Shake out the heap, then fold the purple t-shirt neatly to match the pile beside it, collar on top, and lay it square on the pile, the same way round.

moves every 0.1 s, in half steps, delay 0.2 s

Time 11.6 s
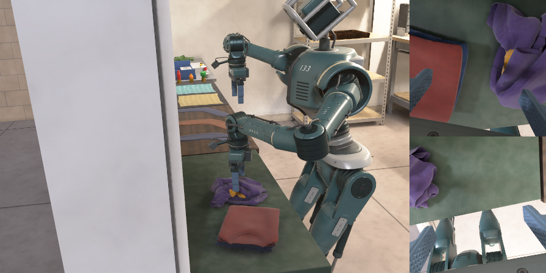C520 R529612665500600500485500599110e532567740 L524663581500600500524500597110e570605522

hold
L498502501500500500460
L499506503500500500460
L500512504500500500460
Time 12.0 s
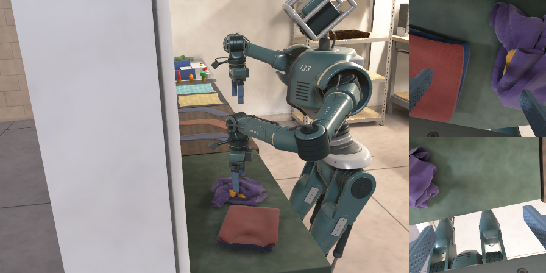C520 R529612665500600500485500599110e532567740 L524664581500600500524500597103e570605522

L500516504499500498460
L498516505499500498460
L498514505500500500460
L498514505500500500460
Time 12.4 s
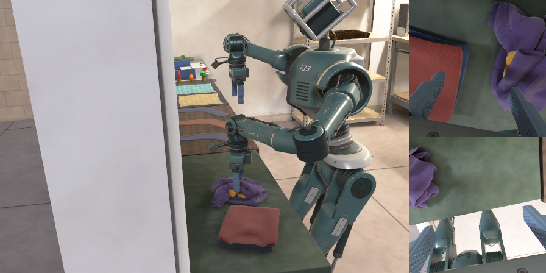C520 R529612665500600500485500599110e532567740 L524667582501600500524500597067e569607523

L500514504498500501468
L498516505
L498516505
L498514505
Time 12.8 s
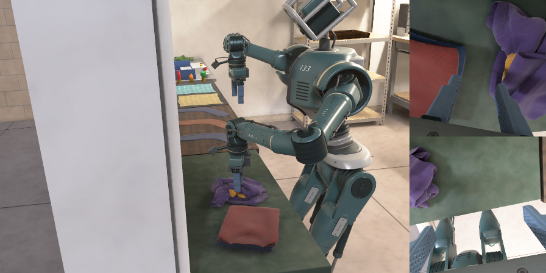C520 R529612665500600500485500599110e532567740 L524669583500600499524501597035e569608524

L499514503
L501516502
L501520502
L501526502
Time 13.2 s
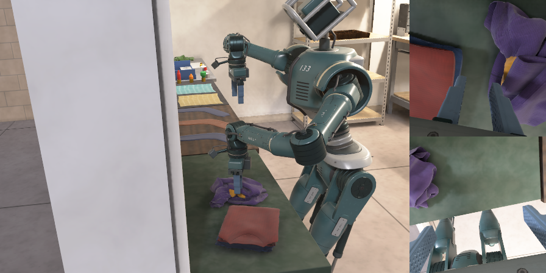C520 R529612665500600500485500599110e532567740 L524673584500600499524501597030e568610525

L499528503
L500528504
L503528510
L504526511
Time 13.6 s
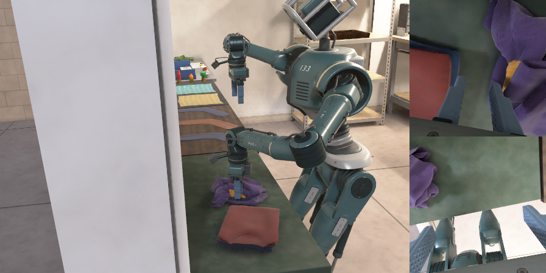C520 R529612665500600500485500599110e532567740 L524678585500600499524501597030e568612526

L503524514
L504522516
L504520520
L505514522
